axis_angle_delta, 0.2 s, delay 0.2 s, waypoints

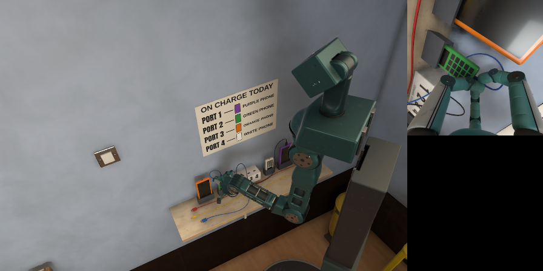R 513 -78 123, 80 -47 -38, 33 -19 93, 9, tips 0 9 128, 13 7 137, -13 7 136. Base. Camera -116 713 1285, 51 -57 -65, -81 -58 -12

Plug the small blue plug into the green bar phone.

position: 0.1 0.0 -0.2; rotation: 0.34 0.84 -0.43 0.6; gripper: 2.6; thumb: 0.0 -3.1 0.9; index: 0.6 0.4 -0.1; middle: -0.6 0.3 0.0
